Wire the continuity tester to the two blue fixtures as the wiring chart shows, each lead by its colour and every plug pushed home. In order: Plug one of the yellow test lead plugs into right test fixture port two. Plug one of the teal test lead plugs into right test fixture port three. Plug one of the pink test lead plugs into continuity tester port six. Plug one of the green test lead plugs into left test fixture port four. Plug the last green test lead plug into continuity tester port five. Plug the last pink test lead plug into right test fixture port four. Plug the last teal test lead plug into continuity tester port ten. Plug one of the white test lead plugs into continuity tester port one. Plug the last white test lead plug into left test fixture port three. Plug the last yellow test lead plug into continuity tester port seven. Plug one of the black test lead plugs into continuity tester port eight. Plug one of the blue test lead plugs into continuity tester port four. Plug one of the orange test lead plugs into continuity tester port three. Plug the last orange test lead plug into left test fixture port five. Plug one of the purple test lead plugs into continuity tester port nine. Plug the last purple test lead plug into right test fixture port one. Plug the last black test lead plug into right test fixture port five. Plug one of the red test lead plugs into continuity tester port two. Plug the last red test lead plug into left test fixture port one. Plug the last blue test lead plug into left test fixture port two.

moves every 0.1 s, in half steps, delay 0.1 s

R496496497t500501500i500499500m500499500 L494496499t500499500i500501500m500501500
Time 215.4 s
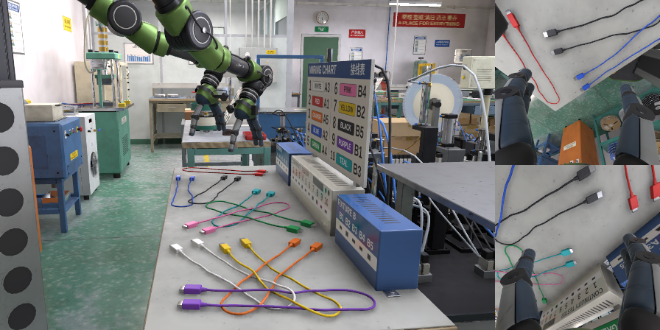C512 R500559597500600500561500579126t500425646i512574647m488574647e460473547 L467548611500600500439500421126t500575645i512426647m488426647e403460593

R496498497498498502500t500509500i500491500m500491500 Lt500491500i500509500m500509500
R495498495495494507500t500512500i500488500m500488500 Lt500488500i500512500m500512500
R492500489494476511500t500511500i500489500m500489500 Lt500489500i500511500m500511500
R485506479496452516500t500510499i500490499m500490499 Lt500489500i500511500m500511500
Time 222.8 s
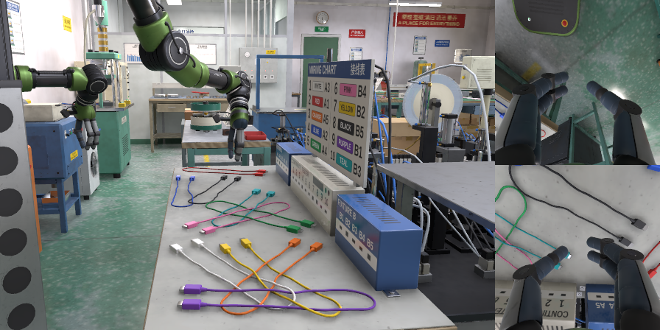C512 R491566584492600496475502597028t500477645i512522646m488522646e446488534 L362562611500600499421500561027t500523646i512478647m488478647e311496543

R447530437506472499500
R443526426507470497500
R438520416507466497500
R435514407507464497500
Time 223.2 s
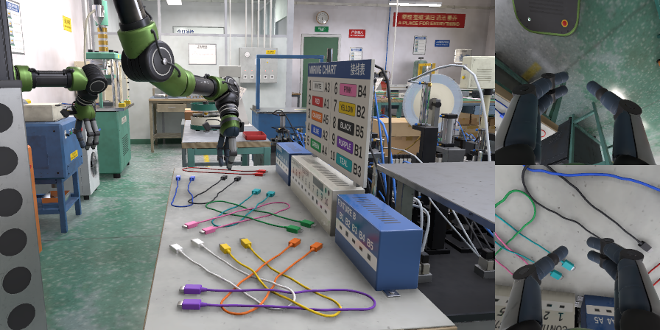C512 R484571575493600498462499592028t500477645i512522646m488522646e436495521 L361562611500600499421500561027t500523646i512478647m488478647e311496543

R432504401505462497500
R433494397505462497500
R437482397503462496500
R441472398503464496500
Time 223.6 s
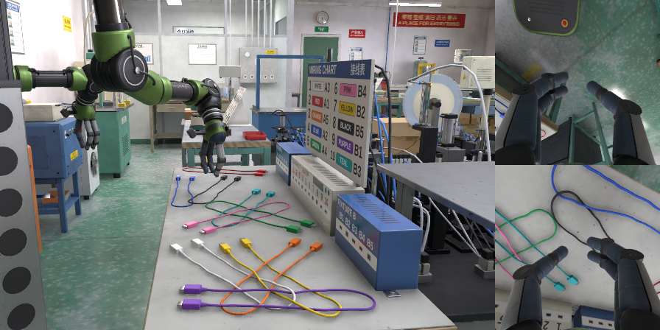C512 R474573560495600500444497583028t500477645i512522646m488522646e424500501 L361562611500600499421500561027t500523646i512478647m488478647e311496543

R446466405501468494500
R453462412501470494500
R459462423501474496500
R468464434499478496500
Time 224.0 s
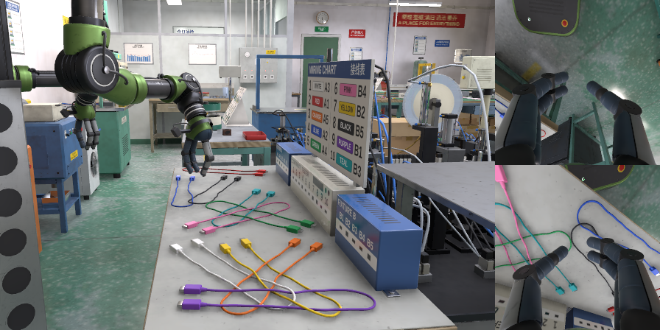C512 R465568545498600500429498571028t500477645i512522646m488522646e413499482 L361562611500600499421500561027t500523646i512478647m488478647e311496544

R475468450498482498500
R483476465498488498500
R491486478
hold
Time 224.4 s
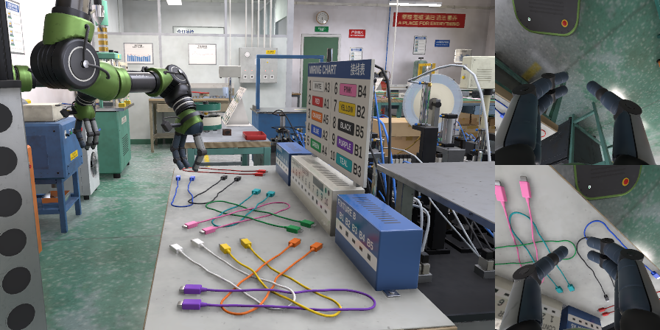C512 R461563536499600500422500562028t500477645i512522646m488522646e407496471 L361562611500600500421500561027t500523646i512478647m488478647e311496544

hold
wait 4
R500502500
hold
hold
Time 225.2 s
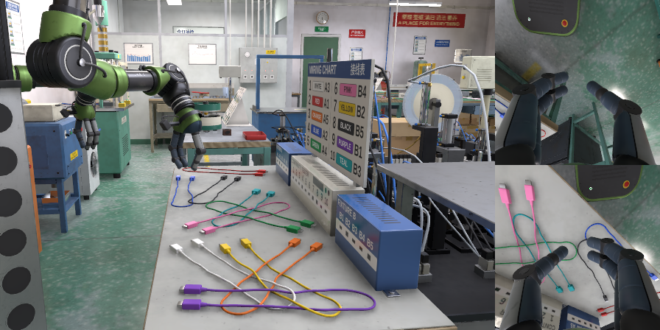C512 R460562534500600499421500562028t500477645i512522646m488522646e407496470 L361562611500600500421500561027t500523645i512478647m488478647e311496544

hold
hold
B501499497
B505496489
B509492477
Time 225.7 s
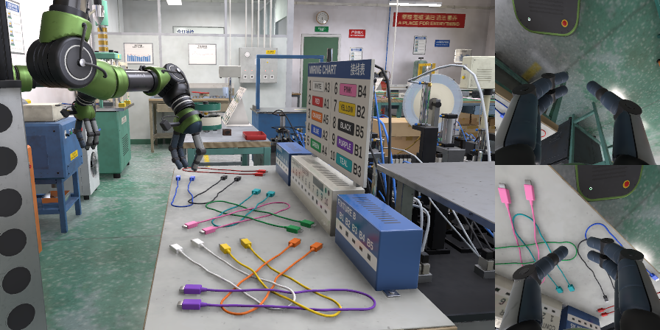C512 R460562534500600499421500562028t500477645i512522646m488522646e407496470 L362562611500600500421500562027t500523646i512478647m488478647e312496544

B514488466
B518484456
B522481447
B524478439
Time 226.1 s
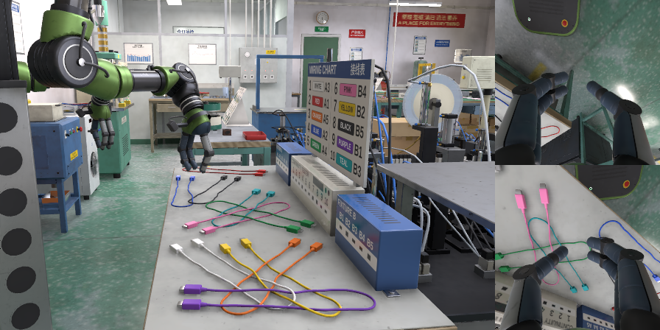C512 R469562526500600499428500569028t500477645i512522646m488522646e410496467 L378562612500600500428501569027t500523646i512478647m488478647e322496550

B526475433
B528473428
B529473424
B530472423
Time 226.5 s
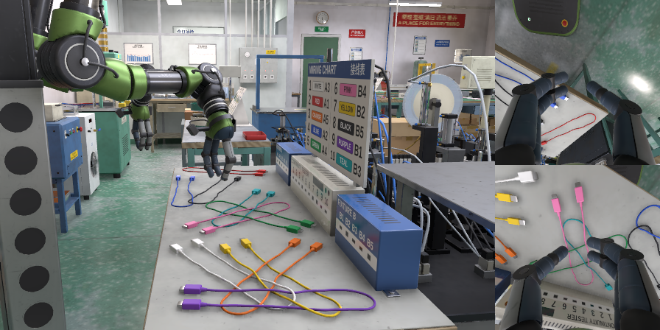C512 R485562507499600499443500582028t500477645i512522646m488522646e415496461 L414562609500600499443501582027t500523646i512478647m488478647e346496560

B530472423
B529472425
B528474429
B526476434
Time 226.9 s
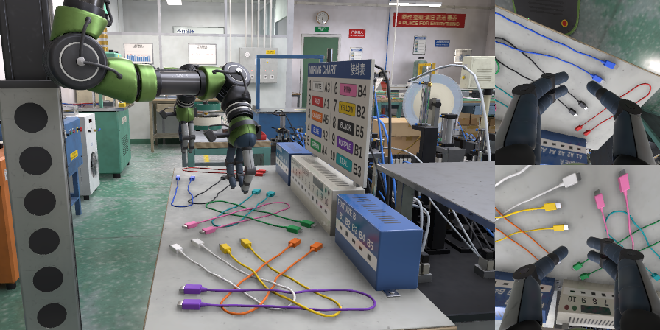C512 R499562480499600500464500593028t500477645i512522646m488522646e420496452 L454562596500600499464500593027t500523646i512478647m488478647e376496564

B523479440
B520482449
B517485458
B513489468
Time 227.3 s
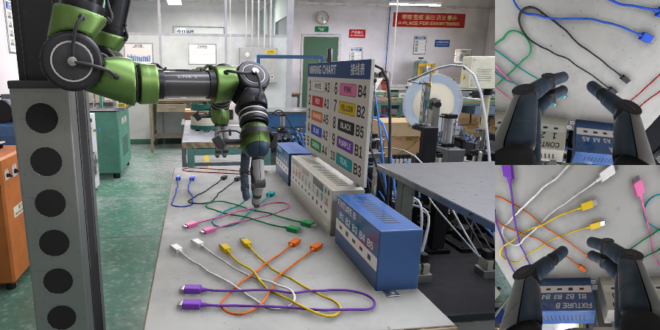C512 R505563457499600500482500598028t500477645i512522646m488522646e421496445 L482562580499600500482500598027t500523646i512478647m488478647e399496563

B508493479
B504497491
hold
hold
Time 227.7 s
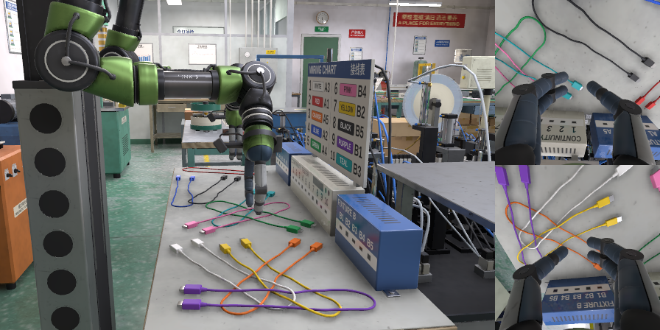C512 R506563448499600500489500599028t500477645i512522646m488522646e422496442 L491562572499600500489500599027t500523645i512478647m488478647e408496562

hold
hold
hold
hold
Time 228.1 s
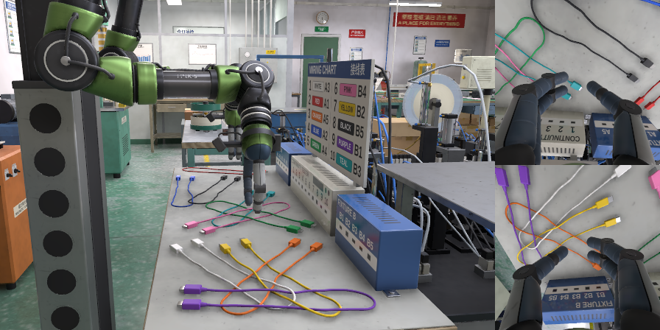C512 R505562449499600500489500599028t500477645i512522646m488522646e422496442 L491562573500600500488500599027t500523646i512478647m488478647e408496562

E514502
E540505
E574509
E603513
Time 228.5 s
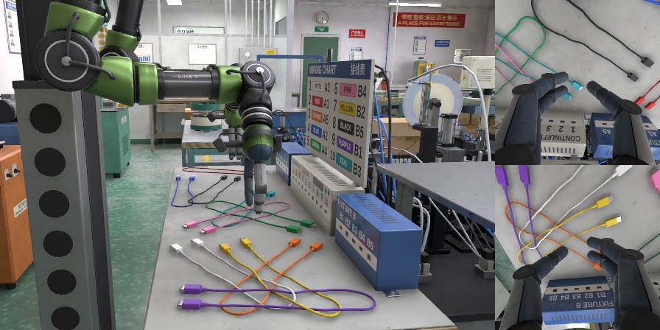C512 R506562449499600500489500599028t500477645i512522646m488522646e422496442 L491562573500600500488500599027t500523646i512478647m488478647e408496562

E618515
E617515
E598513
E566509
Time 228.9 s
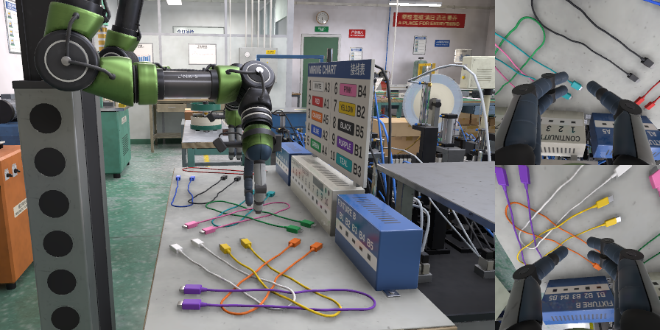C512 R505562449499600500489500599028t500477645i512522646m488522646e422496442 L491562573500600500488500599027t500523646i512478647m488478647e408496562

hold
hold
hold
hold
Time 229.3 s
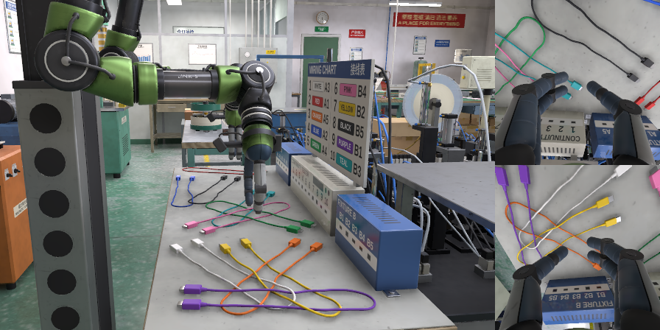C512 R505562449499600500489500599028t500477645i512522646m488522646e422496442 L491562573500600500488500599027t500523646i512478647m488478647e408496562

hold
hold
R503490476502500500500 L499502478498490496500
R510478449502500502500 L499506454497478492500
R518464412502504502500 L493512419493460487500
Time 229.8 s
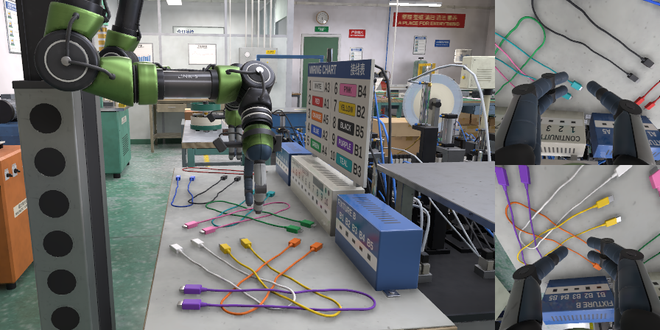C512 R506562448499600500489500599028t500477645i512522646m488522646e422496442 L491562572500600499487501599027t500523646i512478647m488478647e408496562

R525452386500506500500 L491518390488448484500
R530442367496508500500 L492526362482442484500
R531440359 L496534344475444487500
R528444368496500498500 L501540333473446491500
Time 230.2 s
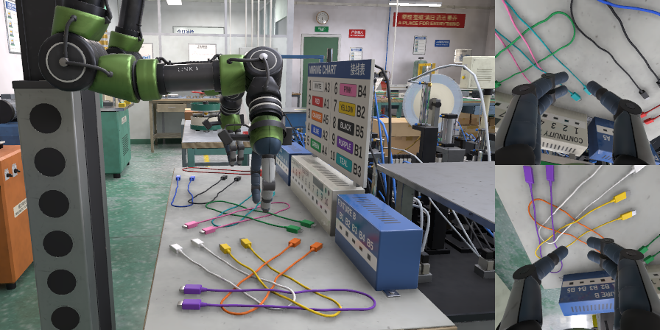C512 R509556433498600502491498600028t500477645i512522646m488522646e423496450 L490565557509599495464508593027t500523646i512478647m488478647e410496568

R521454388496492498500 L504538325471448493500
R513468425 L505534321472444499500
R507482461498494498500 L501528319475440505500
L497522316480434512500
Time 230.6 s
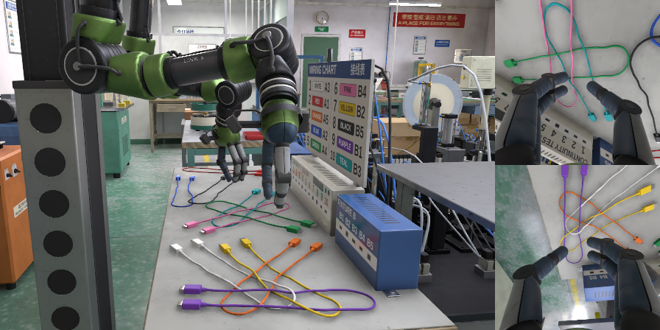C512 R513548414499600501490499599028t500477645i512522646m488522646e429498456 L492571530518597486439522576027t500523646i512478647m488478647e420498570

R498498496 L491516316486430518500
L487512315491422523500
L485510317497414528500
L488510327501408528500
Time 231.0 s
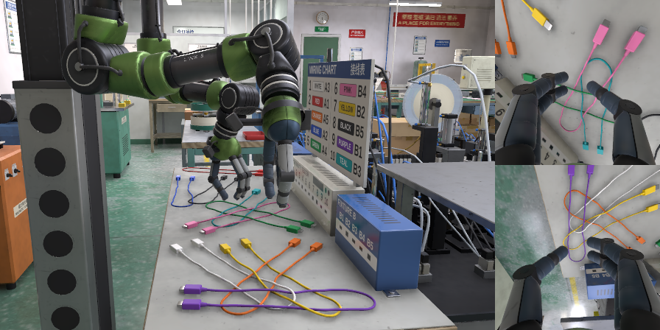C512 R514547412500600500489500599028t500477645i512522646m488522646e430498456 L491575501517597485414522546027t500523646i512478647m488478647e436500560

L495510340505404529500
L498510363507404527500
L501512385507410523500
L500520413508426519500
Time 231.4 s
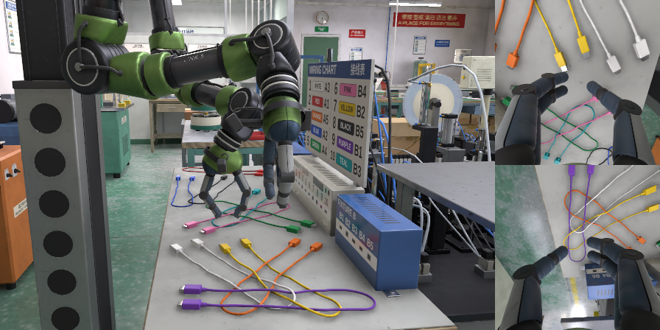C512 R514547412500600500489500599028t500477645i512522646m488522646e430498456 L490577475508599494400508498027t500523646i512478647m488478647e450498543

L501526440507446513500
L500522464503468508500
hold
hold
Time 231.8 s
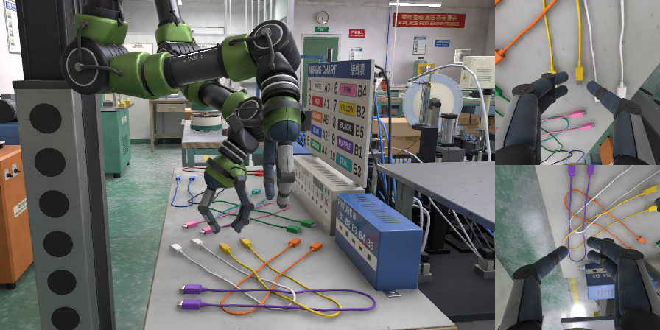C512 R514547412500600500489500599028t500477645i512522646m488522646e430498456 L490581463500600501406501465027t500523646i512478647m488478647e457494533

hold
hold
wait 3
R498496504
hold
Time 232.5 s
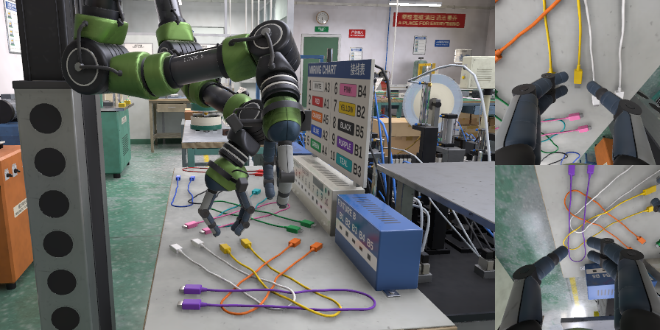C512 R514547412500600500489500599028t500477645i512522646m488522646e430498456 L490581462500600500407500463027t500523646i512478647m488478647e457493532

hold
hold
L498518504500496500500
L495534505500492500500
L495546505
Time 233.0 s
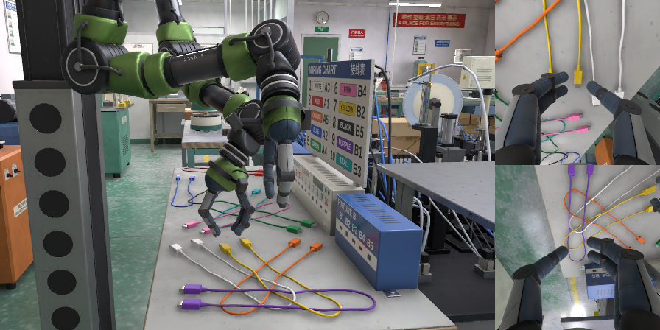C512 R514547412500600500489500599028t500477645i512522646m488522646e430498456 L490582462500600500407500463027t500523646i512478647m488478647e457493532

L498546504
L498538504
L498528502
L498518502
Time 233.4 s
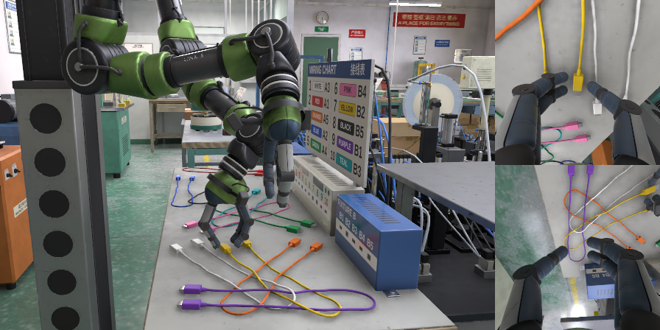C512 R514547412500600500489500599028t500477645i512522646m488522646e430498456 L490589463499600500408500460027t500523646i512478647m488478647e459492530

hold
L498502502
hold
hold
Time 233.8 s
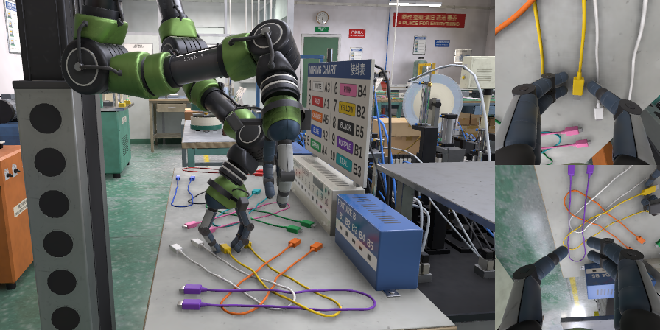C512 R514547413500600500489500599028t500477645i512522646m488522646e430498456 L490591463500600500408500460027t500523645i512478646m488478647e460491528

R484500478500498500500 Lt500495500i500505500m500505500
R471500454 L496498504500500498500
R453500422500500500500 Lt500495500i500505500m500505500
R443498403498504502500 L498500502t500495500i500505500m500505500
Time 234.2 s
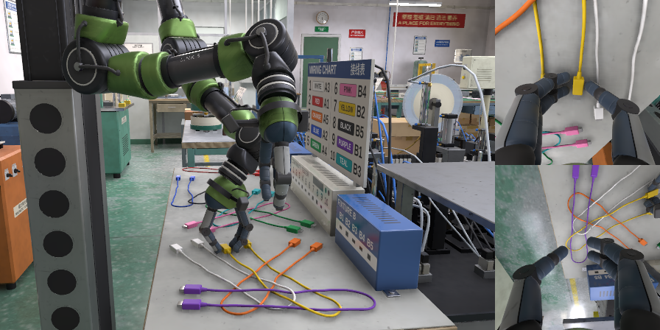C512 R511547408500600501488499599028t500477645i512522646m488522646e430498457 L490591463500600500408500460020t500519645i512482647m488482647e460492529

R441498402498502500500 L498502502t500495500i500505500m500505500
R446498413 Lt500495500i500505500m500505500
R463500441 Lt500499500i500501500m500501500
Lt500489495i500508496m500508496
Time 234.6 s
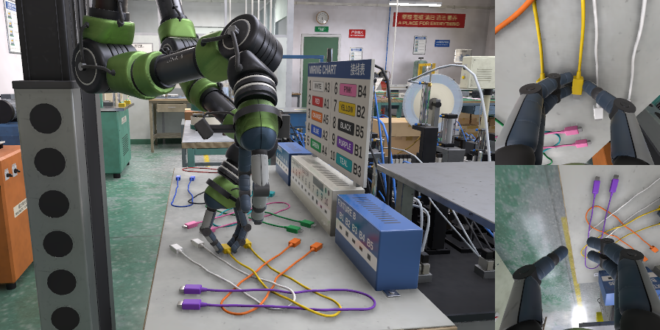C512 R502547392500600501489499599028t500477645i512522646m488522646e433498463 L489591463500600500408500460013t500516646i512485647m488485647e460492529

L500496502t500478489i500517492m500517492
R494498497 L498484502t500471483i500523489m500523489
R496498500 L496464498500498500500t500473484
L489444493500494500500t500474485
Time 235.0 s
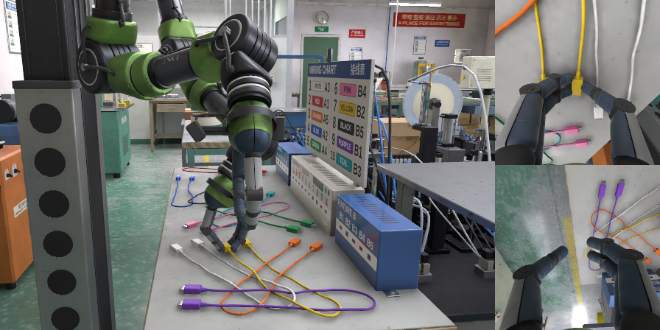C512 R502548391500600500489500599028t500477645i512522646m488522646e433498463 L490590463500600500408500460009t500513644i512486646m488486646e460492529

L476424481500480500500t500475486i500523489m500523489
L460412465502464500500
L435424438502448500500
R498498502 L413450413500438502500
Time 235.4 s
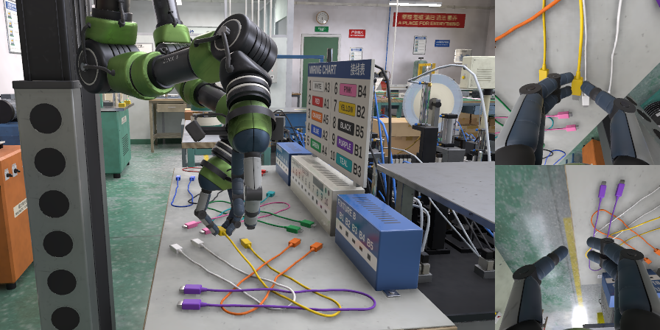C512 R501548390500600500489500599028t500477645i512522646m488522646e433498463 L486579459500600501414501449009t500513644i512486646m488486646e454495534

L401490404498426504500
L400528408497422506500
L416560426496426504500
L438580446496438500500
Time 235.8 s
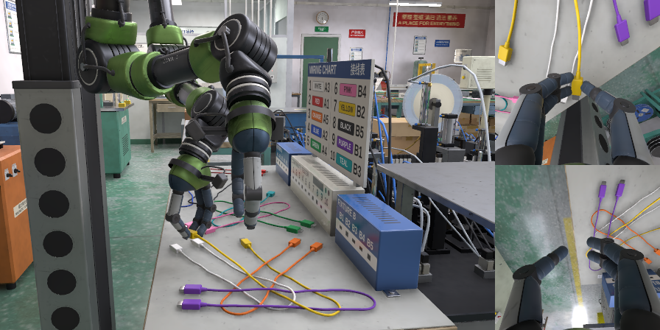C512 R501547390500600500489500599028t500477645i512522646m488522646e433498463 L471577444498600501440500420009t500513644i512486646m488486646e449495533

L463580473496458496500
L483568490499476494500
L494544499
hold
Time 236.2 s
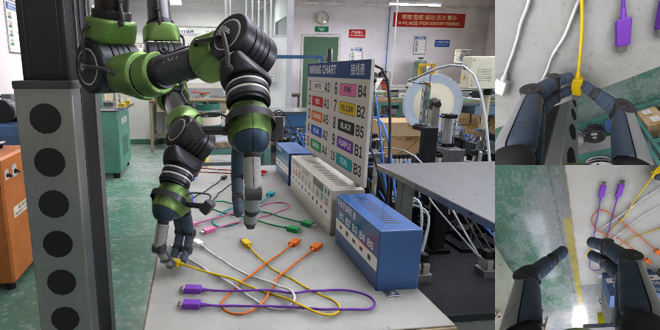C512 R501547390500600500489500599028t500477645i512522646m488522646e433498463 L465589439500600500460500408009t500513644i512486646m488486646e447494528

hold
hold
hold
L500500504
hold
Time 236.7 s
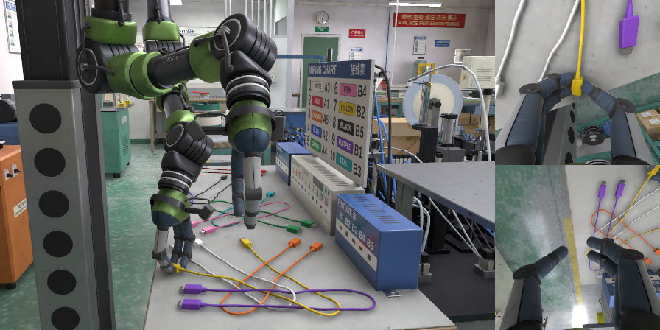C512 R501547391500600500489500599028t500477645i512522646m488522646e433498463 L465591439500600500461500408009t500513644i512486646m488486646e447494527

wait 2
L500500502
hold
Lt500476487i500524488m500524488
hold
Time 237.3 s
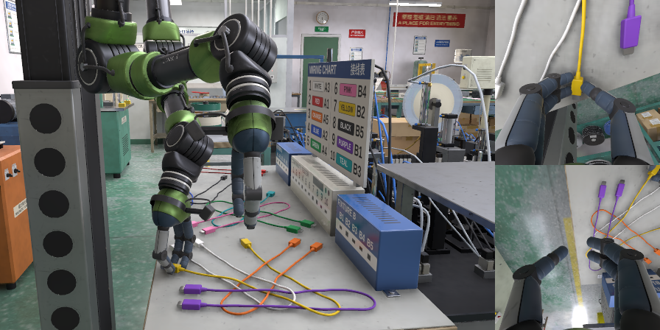C512 R501547390500600500489500599028t500477645i512522646m488522646e433498463 L466591440500600500461500408009t500513644i512486646m488486646e447494527

hold
L498500504t500487495i500512495m500512495
L496500504t500499500i500501500m500501500
Lt500501500i500499500m500499500
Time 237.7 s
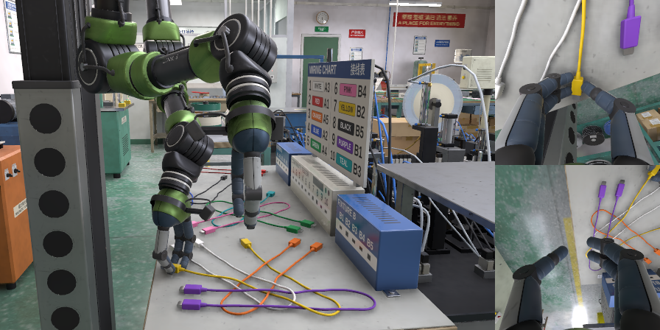C512 R501547390500600500489500599028t500477645i512522646m488522646e433498463 L466591440501600500461500408010t500514644i512486646m488486646e447494527

L496500504t500502499i500497500m500497500
L498496504t500503499i500496500m500496500
L498488504500498500500t500505500i500494500m500494500
L500476502t500506501i500495500m500494500
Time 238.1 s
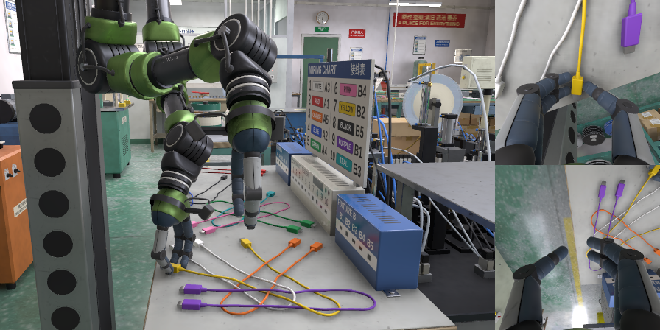C512 R501547390500600500489500599028t500477645i512522646m488522646e433498463 L465591440501600500461500408017t500517644i512483646m488483646e447494528

L500464502t500504501m500496500
L498458502
L498452504500502500500t500501501
L499448510500510500500
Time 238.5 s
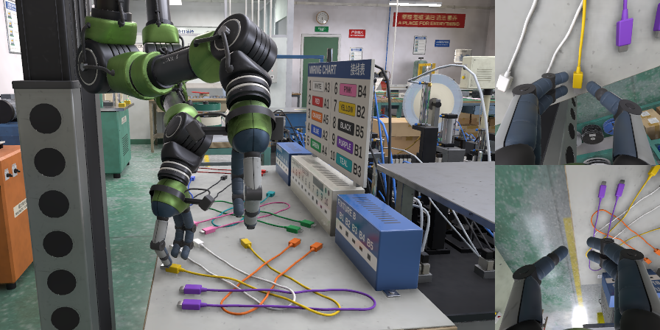C512 R501547391500600500489500599028t500477645i512522646m488522646e433498463 L465585440500600500462500408026t500522645i512479646m488478646e446495532

L501450522498522498500
L503456541501544494500
L505464561501564490500
L505472581501584488500
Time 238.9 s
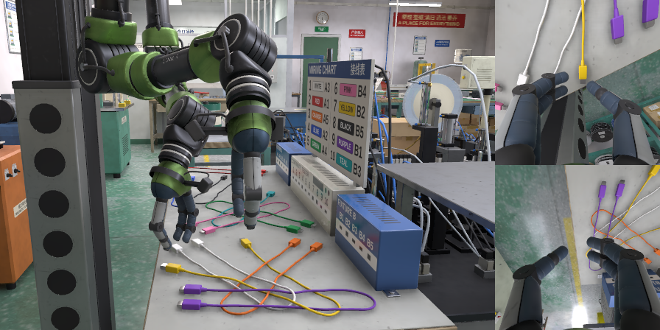C512 R501547390500600500489500599028t500477645i512522646m488522646e433498463 L466578444502600500448501414027t500522646i512479646m488478646e445497536

L505476595501596488500
L508476608502602486500
L514476620502604486500
L520478635502604484500
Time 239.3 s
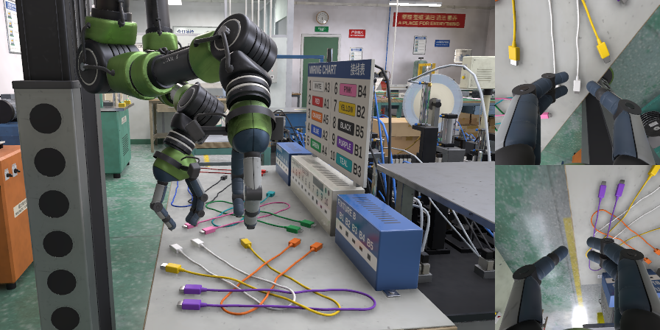C512 R501547390500600500489500599028t500477645i512522646m488522646e433498463 L467574459510599497413507451027t500522646i512479646m488478646e443499545

L527482648500604482500
L529486663500604480500
L530490673503602478500
L527492680505600478500
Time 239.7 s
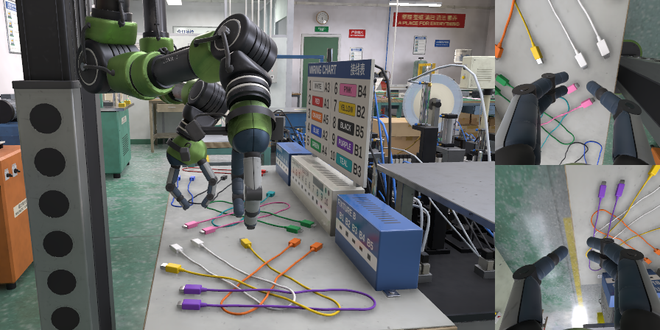C512 R501547390500600500489500599028t500477645i512522646m488522646e433498463 L472571482516598488402517505027t500522646i512479646m488478646e437500558

L523492686507598477500
L516486687511596477500
L513478685516594480500
L514468675524592485500
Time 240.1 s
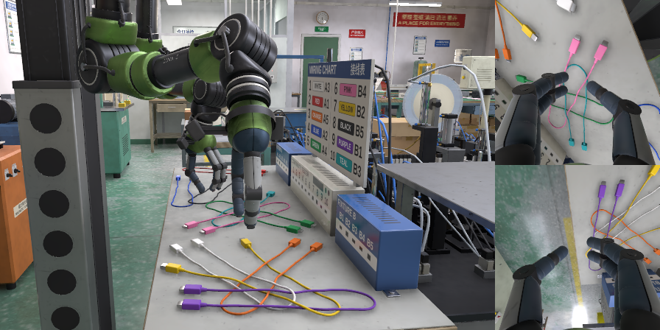C512 R501547391500600500489500599028t500477645i512522646m488522646e433498463 L476570511520596480421528555027t500522646i512479646m488478646e424498574

L517464663531592490500
L523466646536590500500
L528474626539586511500
L526480606538572521500
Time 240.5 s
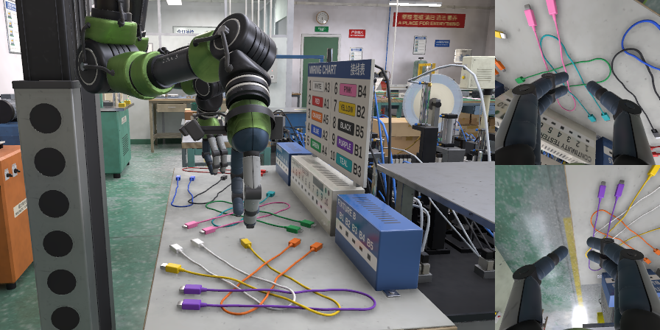C512 R501547391500600500489500599028t500477645i512522646m488522646e433498463 L479565536515598485460520589027t500522646i512479646m488478646e410494579

L520486587533554524500
L511490558524534519500
L506496533
L502498514
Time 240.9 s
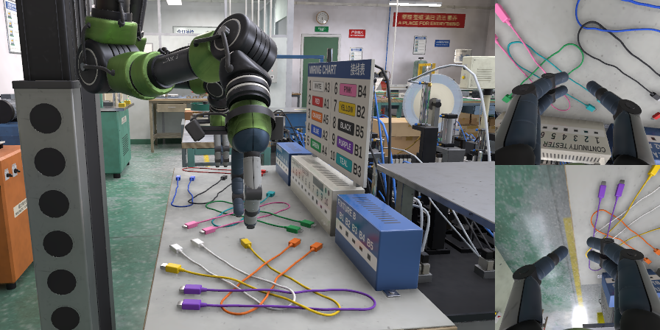C512 R501547391500600500489500599028t500477645i512522646m488522646e433498463 L482562549500600498486502599027t500522646i512479646m488478646e409495575

hold
hold
hold
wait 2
L500500498
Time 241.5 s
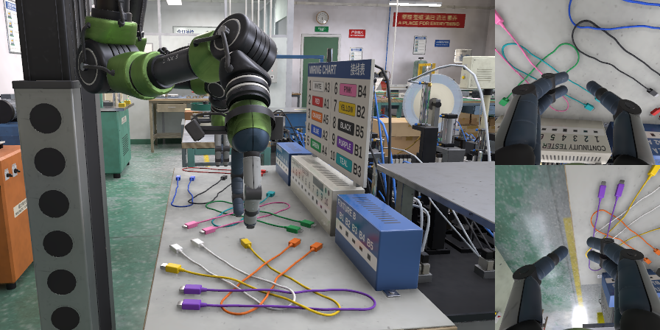C512 R501547391500600500489500599028t500477645i512522646m488522646e433498463 L482562550500600500488500599027t500522646i512479646m488478646e410495574

hold
hold
hold
B500501499
B500506491
